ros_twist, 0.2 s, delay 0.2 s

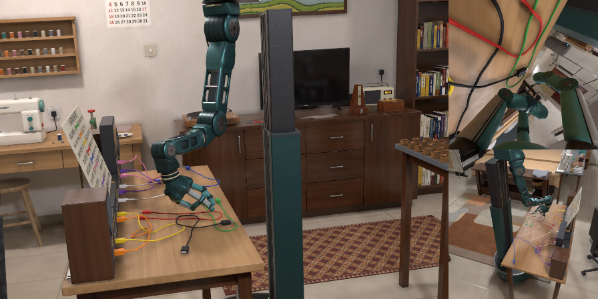R 175 256 55, -76 5 -64, -64 4 77, 42, tips 0 29 107, 25 15 152, -25 15 152. Base. Camera 184 1847 628, -4 -97 -23, -100 6 -5

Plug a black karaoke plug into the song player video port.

twist: {linear: {x: -0.066, y: 0.033, z: -0.033}, angular: {x: -0.01, y: -0.05, z: 0.58}}
gripper: {position: 0.042}
thumb: {thumb_x: 0.000, thumb_y: 0.000, thumb_z: 0.000}
index: {index_x: 0.000, index_y: 0.000, index_z: 0.000}
middle: {middle_x: 0.000, middle_y: 0.000, middle_z: 0.000}
cmd_vel: {linear: {x: 0.000, y: 0.000}, angular: {z: 0.00}}
